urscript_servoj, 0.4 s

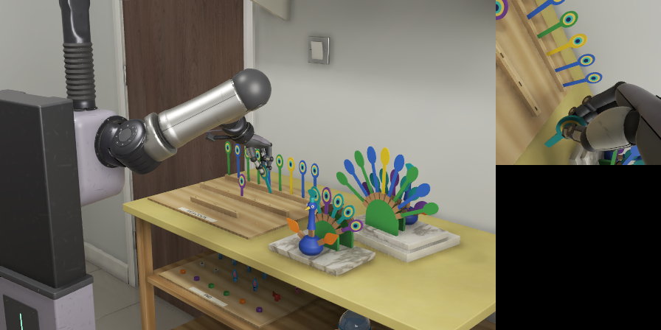R joints 138 50 38 124 -118 -67 78, 491 -201 155, 2 -26 -97, 99 -13 6, 0, tips 13 37 104, 19 45 105, 6 46 105, -9 35 47. Torso joints 732. Base. Camera -918 -1206 660, 77 58 -27, 60 -80 -1
servoj([2.4128, 0.8806, 0.6667, 2.1629, -2.0520, -1.1632, 1.3641])
rq_move(255)
set_thumb([0.013, 0.037, 0.104])
set_index([0.019, 0.045, 0.105])
set_middle([0.006, 0.046, 0.105])
set_ring([-0.009, 0.035, 0.047])
set_torso([0.732])
set_base([0.000, 0.000, 0.0000])

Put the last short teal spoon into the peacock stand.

servoj([2.7050, 1.3440, 0.3917, 2.2957, -2.2802, -1.3027, 0.9748])
set_thumb([0.019, 0.073, 0.079])
set_index([0.015, 0.025, 0.094])
set_middle([0.003, 0.027, 0.093])
